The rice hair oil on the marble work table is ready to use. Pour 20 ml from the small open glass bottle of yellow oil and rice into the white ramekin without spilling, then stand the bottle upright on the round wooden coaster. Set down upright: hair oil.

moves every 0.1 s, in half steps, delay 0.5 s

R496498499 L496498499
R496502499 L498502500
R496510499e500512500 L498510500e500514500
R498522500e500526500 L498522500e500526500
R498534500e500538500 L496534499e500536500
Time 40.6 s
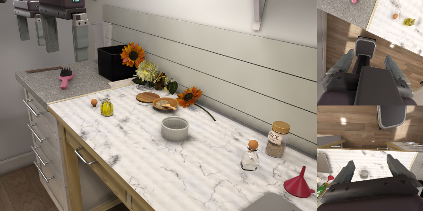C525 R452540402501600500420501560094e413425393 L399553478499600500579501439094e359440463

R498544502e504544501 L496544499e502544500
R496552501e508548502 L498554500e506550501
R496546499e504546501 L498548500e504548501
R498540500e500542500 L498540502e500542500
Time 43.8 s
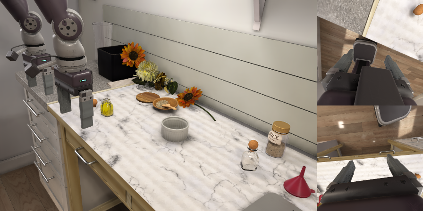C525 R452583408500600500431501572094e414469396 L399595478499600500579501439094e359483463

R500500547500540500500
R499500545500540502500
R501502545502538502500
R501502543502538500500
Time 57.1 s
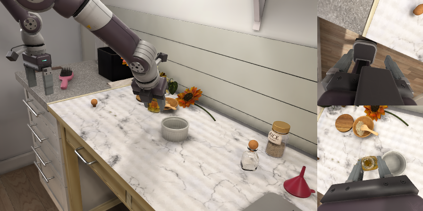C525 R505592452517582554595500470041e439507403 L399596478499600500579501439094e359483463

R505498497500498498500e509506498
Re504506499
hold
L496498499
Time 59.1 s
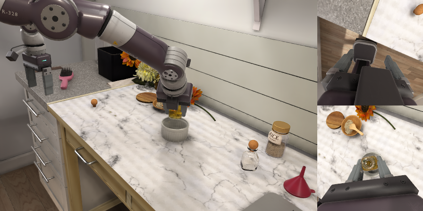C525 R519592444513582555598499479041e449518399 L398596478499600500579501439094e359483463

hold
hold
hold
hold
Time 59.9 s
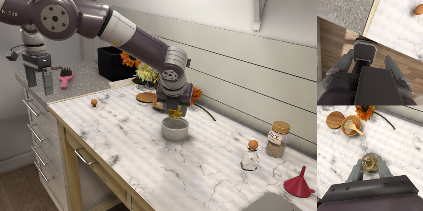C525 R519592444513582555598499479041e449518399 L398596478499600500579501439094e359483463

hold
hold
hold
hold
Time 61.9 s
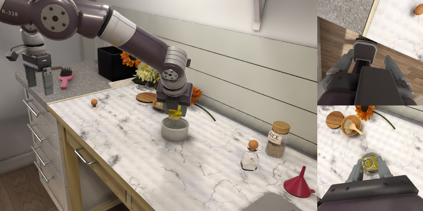C525 R519592444513583554598499478041e449518399 L398596478499600500579501439094e359483463

R501494484471498494500
R501494484471496492500
R505494485471494490500
R505496487471492490500
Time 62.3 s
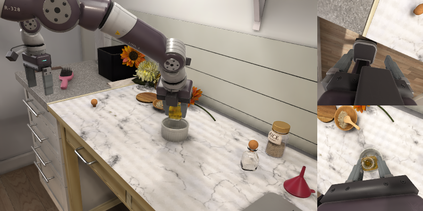C525 R519592441513590541597497475041e449514402 L398596478499600500579501439094e359483463

R507498487472488488500
R507498487472484488500
R506498489474482488500
R508498491474480488500
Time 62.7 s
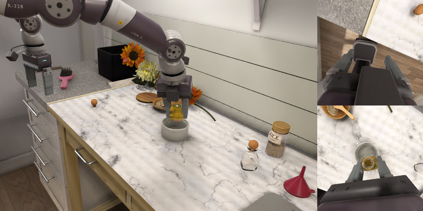C525 R520592438517596522597488479041e448513406 L399596478499600500579501439094e359483463

R508500489473478490500
R510498492471476490500
R509498494471474492500
R507500495473472492500
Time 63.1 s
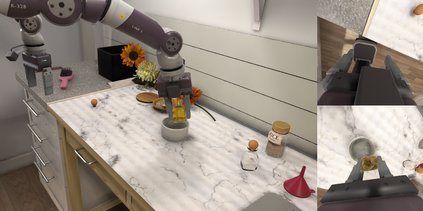C525 R522592435525597501597475493041e446513412 L399596478499600500579501439094e359483463

R507500495473472494500
R507498497470474496500
R506500499468474495500
R504500501470474496500e499516522 Le500502500
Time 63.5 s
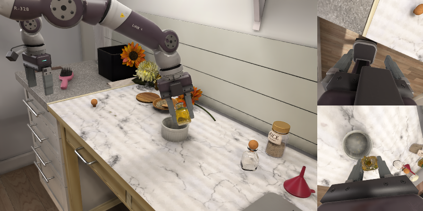C525 R525593433533593486594469515041e446516415 L399596478499600500579501439094e359483463

R504500501470474496500
R504498503472474496500
R505498503472472498500
R505498505474472499500
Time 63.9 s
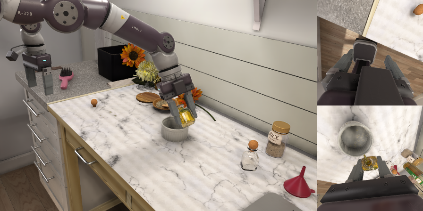C525 R527593432539589476588471537041e445519418 L398596478499600500579501439094e359483463

R505496507476470497500
R504498509478468495500
R504496509480468496500
R503496507486476497500
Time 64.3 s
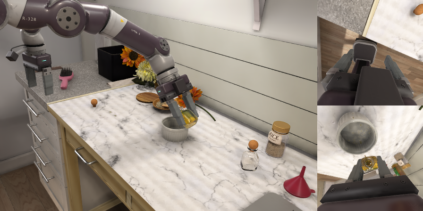C525 R529594433548581465578479559041e444522422 L398596478499600500579501439094e359483463

R501496506495482497500
R499498504498488500500
R500496502498492500500
R498496502498494500500
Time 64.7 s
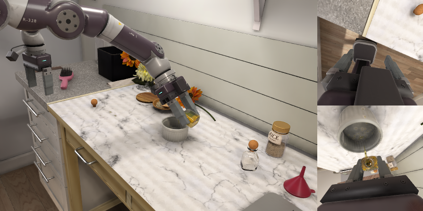C525 R531594434558573463562491578041e443523424 L399596478499600500579501439094e359483463

hold
R496496499498498498500
R498496500
R498496500498500500500
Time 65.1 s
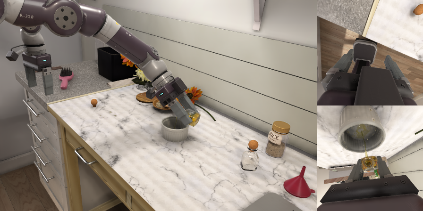C525 R532594436564569467550496587041e442522424 L399596478499600500579501439094e359483463

R496496499498500500500
hold
R498496500496500499500
hold
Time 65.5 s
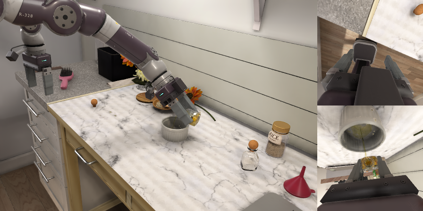C525 R532594436566568468547497588041e441521424 L399596478499600500579501439094e359483463

R496496499498500498500
R496496499498500498500
hold
R498496500498500498500
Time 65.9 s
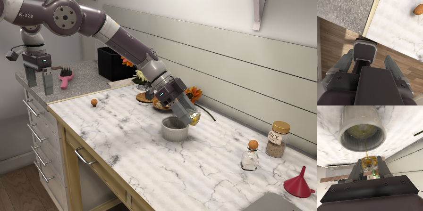C525 R532594436566568467547498588041e441521424 L399596478499600500579501439094e359483463

hold
hold
R496496499498500498500
hold
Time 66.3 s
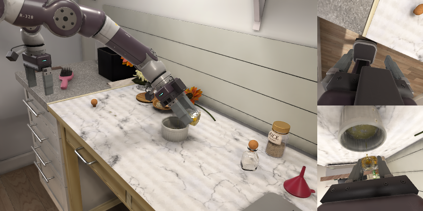C525 R532594436566567466547499588041e441523424 L398596478499600500579501439094e359483463

hold
R496496499498500498500
hold
hold
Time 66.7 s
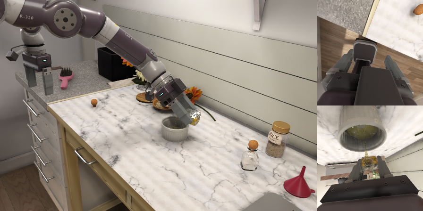C525 R532594436567566465547499588041e441523425 L399596478499600500579501439094e359483463

R498496500500500498500
hold
R496498499498500498500
hold
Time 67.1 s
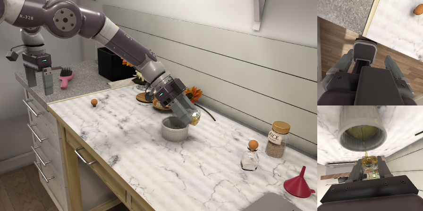C525 R532594436568564465547499588041e441523425 L399596478499600500579501439094e359483463

R496496499
R498494500498500498500
hold
hold
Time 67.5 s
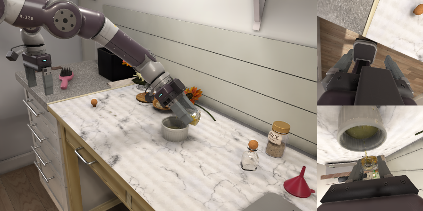C525 R532594436569563465547499588041e441523425 L399596478499600500579501439094e359483463

R496496499500500498500
hold
hold
R496498499502500502500
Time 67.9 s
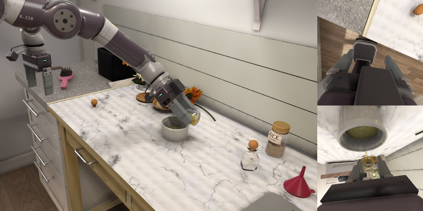C525 R532594436569562464547500588041e440524425 L398596478499600500579501439094e359483463

R496498499507500508500
R498498500518502512500
R498496502530504514500
R498494502536504516500
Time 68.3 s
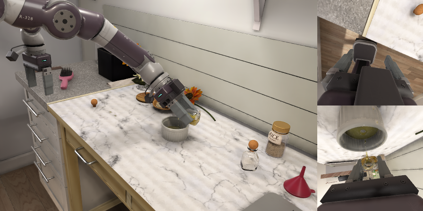C525 R532594436570562464547499588041e440524425 L399596478499600500579501439094e359483463

R496494501534506513500
R496494501523504509500
hold
R498496500
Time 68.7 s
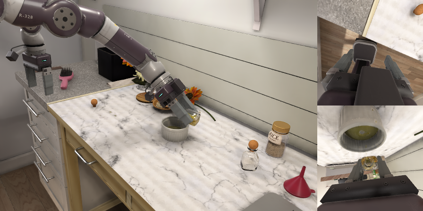C525 R532594436566567467547496588041e441522424 L399596478499600500579501439094e359483463

hold
hold
hold
hold
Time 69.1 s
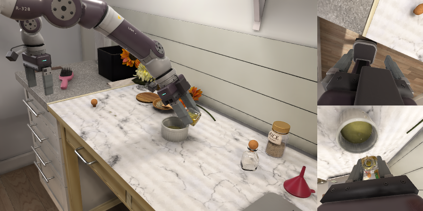C525 R532594437558579482551481584041e443515419 L398596478499600500579501439094e359483463

hold
hold
hold
hold
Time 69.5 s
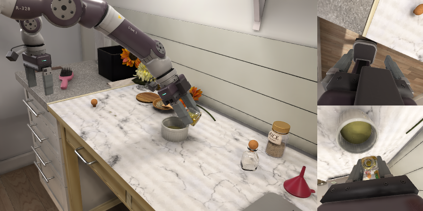C525 R532594437558579482551481584041e443515419 L399596478499600500579501439094e359483463

hold
hold
hold
hold
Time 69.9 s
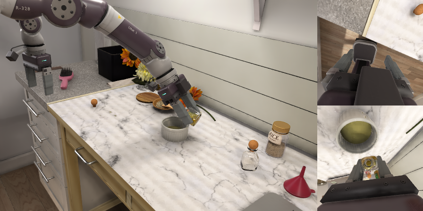C525 R532594437558579482551481584041e443516419 L399596478499600500579501439094e359483463

hold
hold
hold
hold
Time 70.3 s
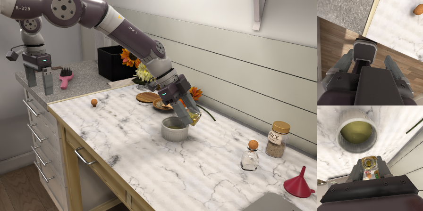C525 R532594437558579482551481584041e443516419 L399596478499600500579501439094e359483463

hold
hold
hold
hold
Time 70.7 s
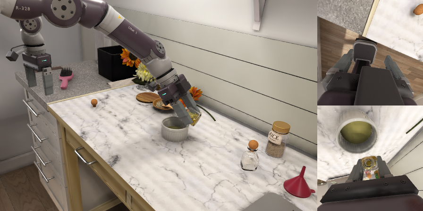C525 R532594437558579482551481584041e443516419 L399596478499600500579501439094e359483463

hold
hold
hold
hold
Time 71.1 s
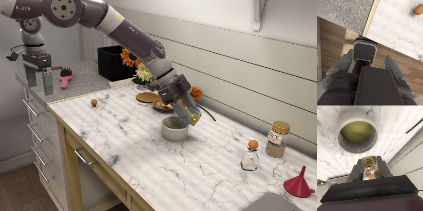C525 R532594437558579482551481584041e443516419 L399596478499600500579501439094e359483463

hold
hold
hold
hold
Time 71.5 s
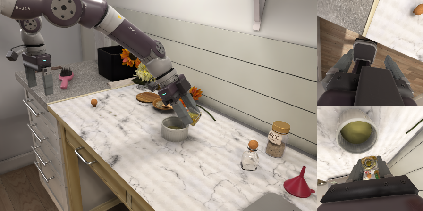C525 R532594437558579482551481584041e443516419 L399596478499600500579501439094e359483463

hold
hold
hold
hold
